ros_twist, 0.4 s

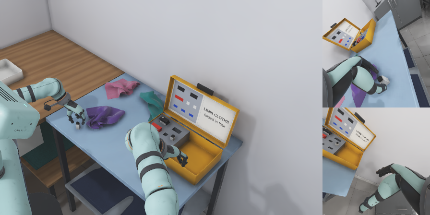R 515 -58 1083, 0 0 -100, 100 0 0, 81, tips 13 -10 103, 18 89 104, 3 90 105. L 359 506 842, 0 0 -100, -84 54 0, 21, tips 13 -15 104, 13 -63 105, 5 -36 62. Base. Camera 159 -637 1910, 36 66 -65, 90 -44 6

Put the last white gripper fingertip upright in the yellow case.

right_twist: {linear: {x: 0.000, y: 0.000, z: 0.000}, angular: {x: 0.00, y: 0.00, z: 0.00}}
right_gripper: {position: 0.081}
right_thumb: {thumb_x: 0.000, thumb_y: 0.000, thumb_z: 0.000}
right_index: {index_x: 0.000, index_y: 0.000, index_z: 0.000}
right_middle: {middle_x: 0.000, middle_y: 0.000, middle_z: 0.000}
left_twist: {linear: {x: 0.001, y: -0.001, z: -0.026}, angular: {x: 0.00, y: 0.00, z: 0.00}}
left_gripper: {position: 0.021}
left_thumb: {thumb_x: 0.000, thumb_y: 0.000, thumb_z: 0.000}
left_index: {index_x: 0.000, index_y: 0.000, index_z: 0.000}
left_middle: {middle_x: 0.000, middle_y: 0.000, middle_z: 0.000}
cmd_vel: {linear: {x: 0.000, y: 0.000}, angular: {z: 0.000}}
